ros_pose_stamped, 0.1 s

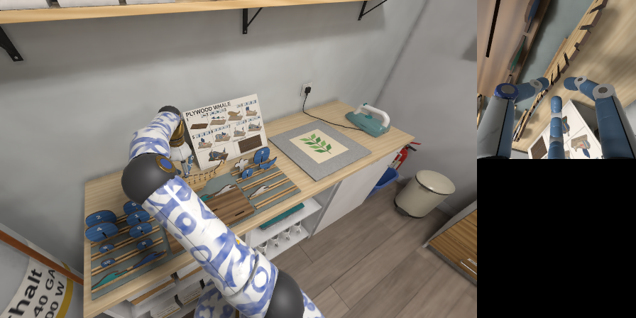R 606 27 150, -1 0 -100, 100 0 -1, 26, tips 0 -21 146, 18 10 146, -18 10 147. Base. Camera 12 110 731, 64 -36 -68, -50 -87 0
pose: {position: {x: 0.6058, y: 0.0267, z: 0.1496}, orientation: {x: -0.708, y: -0.706, z: 0.001, w: 0.003}}
gripper: {position: 0.0258}
thumb: {thumb_x: 0.0000, thumb_y: -0.0209, thumb_z: 0.1463}
index: {index_x: 0.0180, index_y: 0.0105, index_z: 0.1462}
middle: {middle_x: -0.0183, middle_y: 0.0105, middle_z: 0.1465}
base: {forward: 0.0000, left: 0.0000, turn_left: 0.000}

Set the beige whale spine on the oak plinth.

pose: {position: {x: 0.6062, y: 0.0265, z: 0.1465}, orientation: {x: -0.708, y: -0.706, z: 0.001, w: 0.003}}
gripper: {position: 0.0256}
index: {index_x: 0.0181, index_y: 0.0104, index_z: 0.1462}
middle: {middle_x: -0.0180, middle_y: 0.0103, middle_z: 0.1465}
